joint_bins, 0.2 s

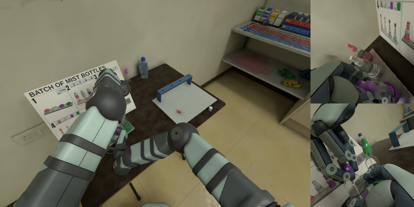R joints 78 -21 48 75 15 78 44, 494 217 55, 56 79 -25, 82 -57 0, 25, tips 13 20 105, 20 57 105, 6 58 105, -8 37 46. L joints 105 -23 -46 59 -79 -66 -156, 492 212 102, 0 0 -100, 76 -65 0, 11, tips 13 -26 104, 22 -53 106, 5 -46 106, -8 -37 47. Torso joints 664. Base. Head 0 48. Camera 134 2 659, 67 0 -75, 0 -100 0

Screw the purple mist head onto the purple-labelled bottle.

128 128 128 128 128 128 128 32 128 128 128 128 128 128 128 128 128 128 128 128 128 128 128 128 128 128 128 0 128 128 128 128 128 128 128 128 128 128 128 128 128 128 128 128 128 128
